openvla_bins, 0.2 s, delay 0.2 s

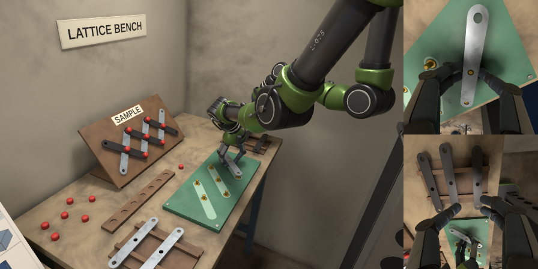R 250 -58 1180, -4 88 47, 90 24 -37, 34, tips 0 -26 145, 12 25 146, -12 25 146. L 113 106 1060, -8 88 47, 94 -8 32, 23, tips 0 20 145, 12 -20 146, -12 -20 146. Base. Camera 613, 5 -88 -47

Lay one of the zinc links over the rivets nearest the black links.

128 128 128 128 128 128 69 128 128 128 128 128 128 128 128 128 128 128 128 128 128 128 17 128 128 128 128 128 128 128 128 128 128 128 128
